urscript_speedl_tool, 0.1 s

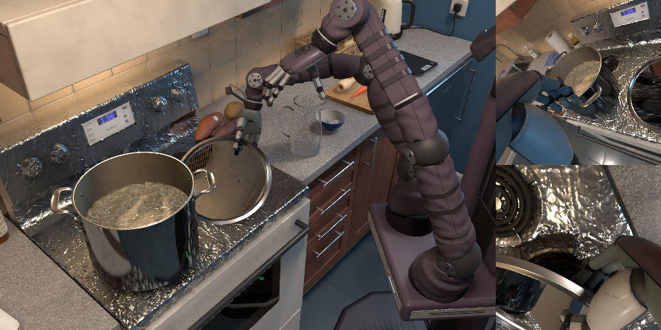R -53 1013 1414, -33 44 -84, 9 89 44, 11, tips 15 25 139, 21 51 142, 4 52 141, -13 53 136, -27 55 121. L 112 646 1125, 0 100 0, 100 0 5, 114, tips 15 24 137, 21 -109 141, 4 -109 140, -13 -110 136, -28 -111 118. Camera 1130, -1 61 79, 100 1 0

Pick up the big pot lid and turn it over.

speedl(in_tool([0.000, 0.000, 0.000, 0.00, 0.00, 0.00]), a=5) # right
rq_move(245) # right
set_thumb([0.000, 0.015, 0.000]) # right
set_index([0.000, 0.000, 0.000]) # right
set_middle([0.000, -0.025, 0.001]) # right
set_ring([0.000, -0.016, 0.000]) # right
set_little([0.000, -0.016, 0.000]) # right
speedl(in_tool([0.000, 0.000, 0.000, 0.00, 0.00, 0.00]), a=5) # left
rq_move(0) # left
set_thumb([0.000, 0.000, 0.000]) # left
set_index([0.000, 0.000, 0.000]) # left
set_middle([0.000, 0.000, 0.000]) # left
set_ring([0.000, 0.000, 0.000]) # left
set_little([0.000, 0.000, 0.000]) # left
